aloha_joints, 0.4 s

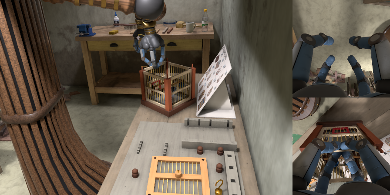R joints -1 77 -102 97 71 -81 102, 505 219 212, 8 0 -100, 100 -1 8, 5, tips 0 -13 176, 11 -2 175, -2 12 177, -12 2 177. L joints 40 67 93 54 -73 -74 35, 367 939 105, 0 1 -100, 67 -74 -1, 60, tips 0 40 179, 39 0 179, 0 -40 179, -40 0 179. Torso joints 488. Camera 584 -1123 673, -9 89 -44, 100 7 -7
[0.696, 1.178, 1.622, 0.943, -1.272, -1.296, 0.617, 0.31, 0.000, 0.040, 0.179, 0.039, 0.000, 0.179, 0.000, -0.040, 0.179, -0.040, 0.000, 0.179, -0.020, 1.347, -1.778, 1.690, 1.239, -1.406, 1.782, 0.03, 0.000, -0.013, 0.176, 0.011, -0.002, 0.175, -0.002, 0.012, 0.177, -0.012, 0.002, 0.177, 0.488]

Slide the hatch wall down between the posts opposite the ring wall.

[0.696, 1.178, 1.622, 0.943, -1.273, -1.296, 0.617, 0.31, 0.000, 0.040, 0.179, 0.039, 0.000, 0.179, 0.000, -0.040, 0.179, -0.040, 0.000, 0.179, -0.022, 1.335, -1.784, 1.680, 1.227, -1.399, 1.779, 0.00, -0.008, 0.014, 0.155, -0.017, 0.019, 0.153, 0.013, -0.032, 0.136, 0.029, -0.018, 0.137, 0.488]
